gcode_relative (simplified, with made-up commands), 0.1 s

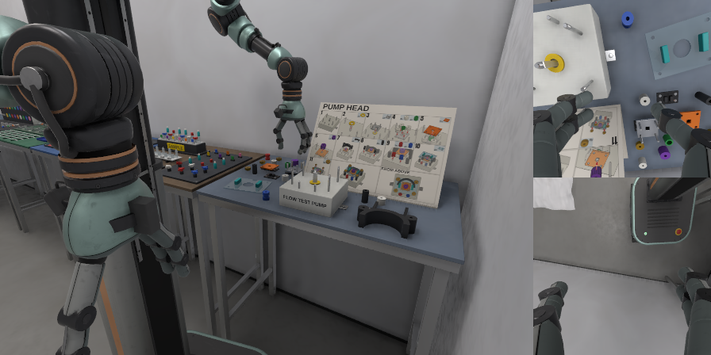R 182 -289 138, 0 0 -100, 0 100 0, 126, tips 0 -75 146, 12 74 147, -12 74 147. L 200 399 144, 0 0 -100, -91 41 0, 68, tips 0 43 146, 12 -42 146, -12 -42 146. Base. Camera 392 -471 374, -28 89 -35, 95 30 -2

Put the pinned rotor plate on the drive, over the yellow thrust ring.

T2 G91 G1 X-4.3 Y15.8 Z-7.8 A-0.2 B0.0 C-4.1 S68.8
